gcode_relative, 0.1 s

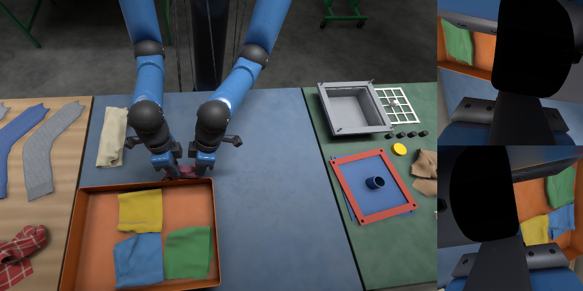R 577 -93 102, 31 18 -93, 94 5 33, 7. L 572 -15 101, 33 -16 -93, -95 -4 -32, 4. Base. Camera 738 10 704, -39 5 -92, 0 100 6

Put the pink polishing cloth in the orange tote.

T1 G91 G1 X7.5 Y0.3 Z-0.4 A0.0 B0.0 C0.0 S6.1
T2 G91 G1 X8.7 Y0.4 Z-0.2 A0.1 B0.1 C-0.4 S0.0
